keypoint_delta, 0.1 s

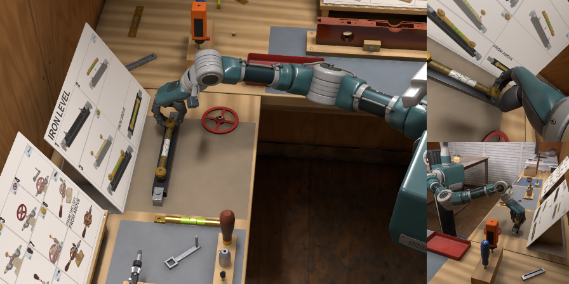R -133 1366 1331, 0 100 0, -98 0 20, 20, tips 15 31 124, 24 66 125, 6 64 125, -10 40 61, -21 40 55. Base. Camera 1426, -1 74 68, 100 1 0

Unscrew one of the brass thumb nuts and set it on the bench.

R500499500484501512513500486t501515495i499492498m500495498r500500498l500500498 B500500500
